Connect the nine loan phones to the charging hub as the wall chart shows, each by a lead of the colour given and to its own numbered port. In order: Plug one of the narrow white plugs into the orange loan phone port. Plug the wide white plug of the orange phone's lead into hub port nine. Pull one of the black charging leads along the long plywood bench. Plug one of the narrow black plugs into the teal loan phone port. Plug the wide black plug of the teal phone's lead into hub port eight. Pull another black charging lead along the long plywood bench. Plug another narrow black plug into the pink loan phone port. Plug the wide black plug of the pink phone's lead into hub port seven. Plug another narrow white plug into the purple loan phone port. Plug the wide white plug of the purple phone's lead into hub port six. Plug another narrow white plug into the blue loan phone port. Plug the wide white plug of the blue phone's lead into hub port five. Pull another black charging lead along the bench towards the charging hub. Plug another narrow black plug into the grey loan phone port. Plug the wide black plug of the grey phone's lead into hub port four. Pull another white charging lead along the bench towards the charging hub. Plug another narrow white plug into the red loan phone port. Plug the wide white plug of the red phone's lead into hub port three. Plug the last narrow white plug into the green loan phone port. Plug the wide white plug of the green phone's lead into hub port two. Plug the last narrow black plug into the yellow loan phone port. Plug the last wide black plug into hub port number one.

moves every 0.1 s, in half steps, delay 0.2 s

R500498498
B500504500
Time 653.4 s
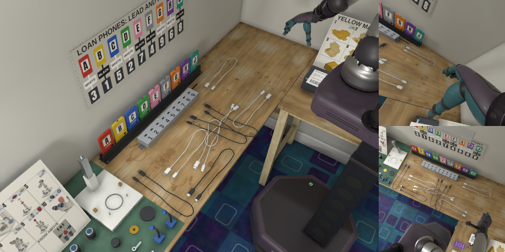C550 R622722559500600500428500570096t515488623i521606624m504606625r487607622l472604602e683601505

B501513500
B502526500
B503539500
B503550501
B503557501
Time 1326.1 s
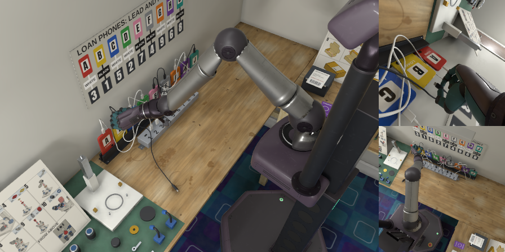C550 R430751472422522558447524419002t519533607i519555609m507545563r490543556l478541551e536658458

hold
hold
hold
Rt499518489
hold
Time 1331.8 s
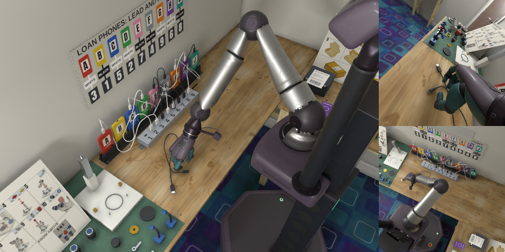C550 R499784436500600499436500423015t517525606i517568608m507543574r490540566l479539559e559667498

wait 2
R499502504502500502500
R492506510507502505500
R481510518510502508500
R472512522512502512500
R464512527515502515500
R455512529518502519500
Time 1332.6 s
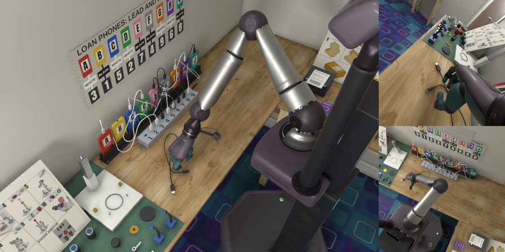C550 R498784437499600502436501423015t517525606i517568608m507543574r490540566l479539559e558666497

R448508528517500523500e469490467
R441504523515496528500e467492464
R438498516512492530500e464490460
R438492504510486531500e460488453
R442488493506480529500e460486449
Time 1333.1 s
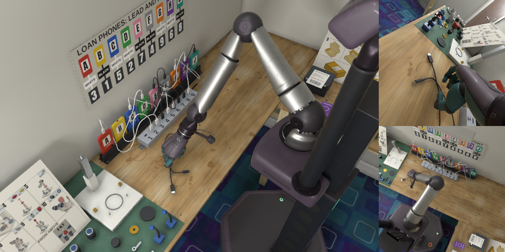C550 R488787443486598513435501424015t517525606i517568608m507543574r490540566l479539559e553665491

R451484479501474528500e461486444
R463482466497466525500e462486442
R480482457493460518500e464488442
R496486450492456510500e468488441
R515490448492452500500e470488441
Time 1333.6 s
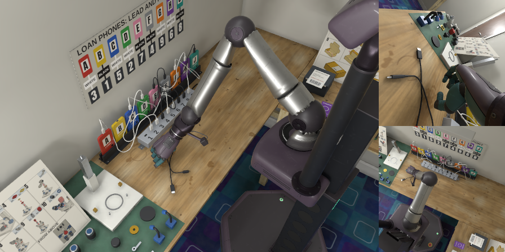C550 R474784441462592511450490414015t517525606i517568608m507543574r490540566l479539559e543661479

R534496453494450491500e472488440
R549500460497450482500e475488442
R562504472499452474500e479490443
R568504485504456469500e481490445
R571504499508460466500e484492448
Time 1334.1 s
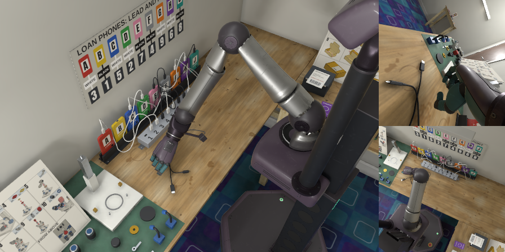C550 R477783431462593495478486404015t517525606i517568608m507543574r490540566l479539559e539659469

R569504509512464465500e487492454
R562504517514470467500e488494458
R555502520515474471500e491496463
R545498522515480475500e492496469
R536498520512486479500
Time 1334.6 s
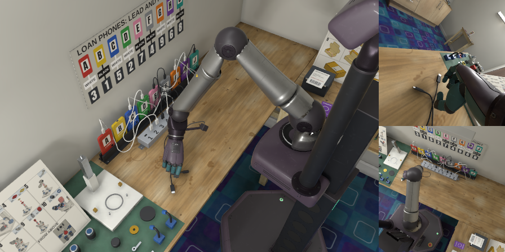C550 R491784430486599493503493400015t517525606i517568608m507543574r490540566l479539559e536657459

R525496514510490486500
R514498510
hold
hold
hold
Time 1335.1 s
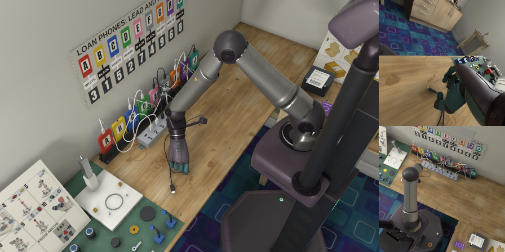C550 R499784434500600500513500401015t517525606i517568608m507543574r490540566l479539559e535657455

R504514501t500502500i500497500
R506530501i500497499
R508544500500498500500t500508498i501492497m500500498r500500498l500500498
R508548500t500502499i500497499m499500500r499500500l501500500
R508544500t501506498i501494498m500500498r500500498l500500498
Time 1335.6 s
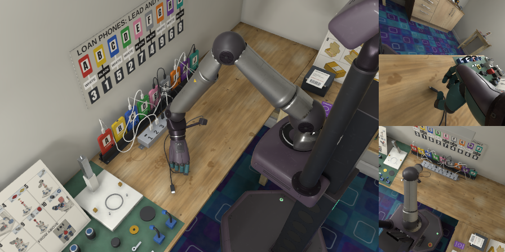C550 R499787434500600500513500401012t517527606i517566607m507543574r490540566l479539559e534658455

R506536501t500498501i499503501m500500502r500500501l500500501
R502522508i499504501l500500501
R501510516i499504502
R498502523
R499500527
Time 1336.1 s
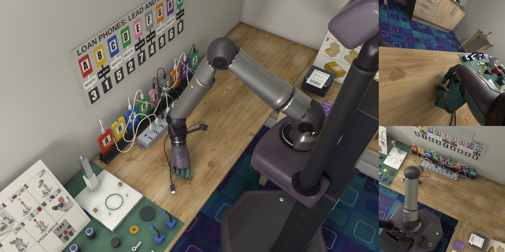C550 R500795435500600500514500401009t517529606i518565607m506543574r490540566l479539559e530664456

R499500527
R499500525
R502494508e504498509
R504486491
R504482481
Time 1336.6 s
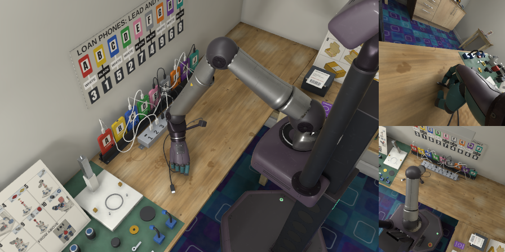C550 R499795440500600500514500401010t517529606i517565608m506543575r490540566l479539559e530665458

R505484483
R504488487
hold
hold
hold
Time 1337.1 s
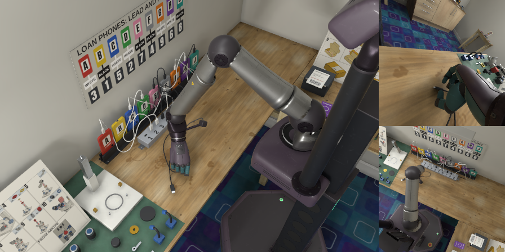C550 R499793437500600500514500401010t517529606i517565608m506543575r490540566l479539559e531663458

hold
R504494497t500502500i500498499
R505488493500498500500t501508498i501492497m500500497r500500498l500500498
R509488482500490500500t501503499i501497499m500500499r500501500l501500500
R511490471500480500500t501509497i501492497m500500498r500500498l500500498
R511494463500474500500t500499500i500499500m500500501r500500501l500500501
R511498461500472500500t500504498i501494498m500500499r500500498l500500499
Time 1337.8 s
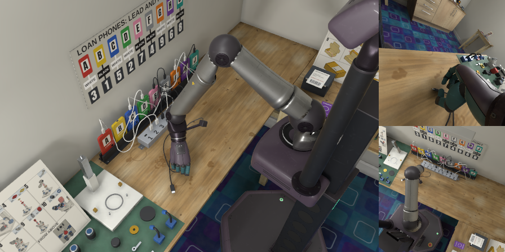C550 R500791436500600500515500401003t518534605i518560606m507543573r490540565l479539558e532662457

R512504465500480500500t499495502i499504502m500500502r500500502l500500502
R512512469
R508516480
R504518491
R499514506i500501501
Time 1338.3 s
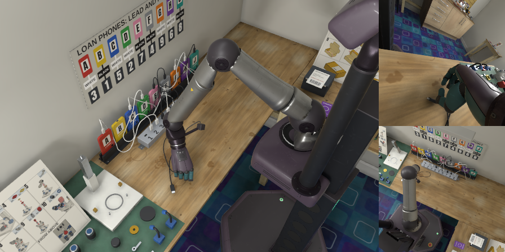C550 R502792429500600500530500405003t518533605i518560607m507543574r490540566l478539559e530662452

R497508517
R495504525
R495500527
R493500528
R493500528
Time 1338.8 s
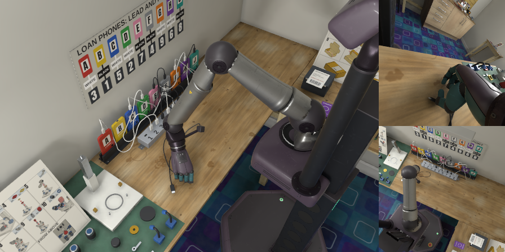C550 R501794430500600500531500405005t517532606i518562608m507543574r490540566l478539560e529664452

R493500528
R495500525
R498498519
hold
R501498504t501500501
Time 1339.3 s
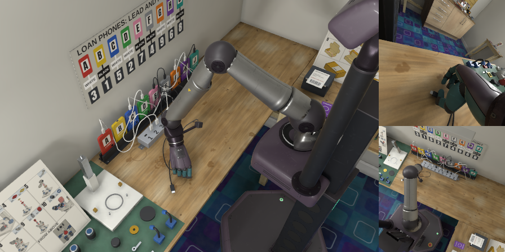C550 R500795435501600500531500405005t517532606i518562608m507543574r490540566l478539560e528666454

hold
Rt500500501
hold
hold
Rt500499500
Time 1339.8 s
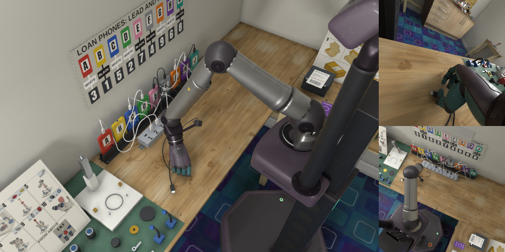C550 R499795436500600500531500405005t518532607i518562608m507543574r490540566l478539560e528666455

R502496500
R502494500
R502490500
R501490504
R499490506
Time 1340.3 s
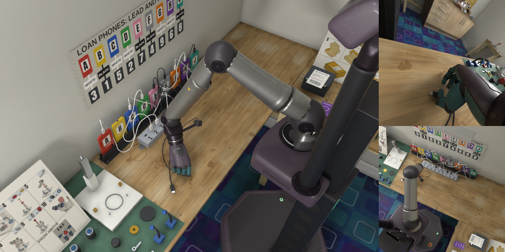C550 R499794436500600500531500405006t518532607i518562608m507543574r490540566l478539560e529666455

R498494511
R500496510
R502498508
hold
hold
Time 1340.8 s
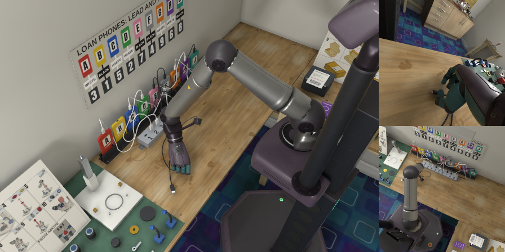C550 R499793438500600500530500405006t518531607i518562608m507543574r490540566l478539560e529665455

hold
hold
hold
R499494506
R496490511
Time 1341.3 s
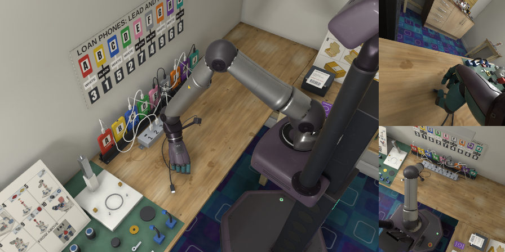C550 R499793438500600500531500405006t518531607i518562608m507543574r490540566l478539560e529665455

R494490522500496502500
R492494530500492502500e495508493
R491498538500490500500e489514486
R493500536500490500500e487516486
R495504527
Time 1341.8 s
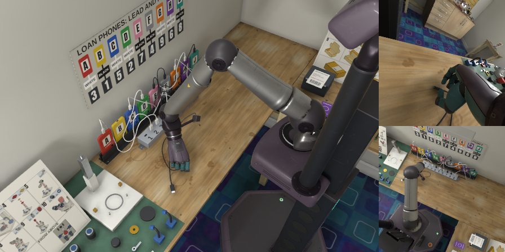C550 R498792441500600500532500405006t518531607i518562608m507543574r490540566l478539560e529665455

R499506515500496500500
R501506506
R501506504
R501504504
R499502506
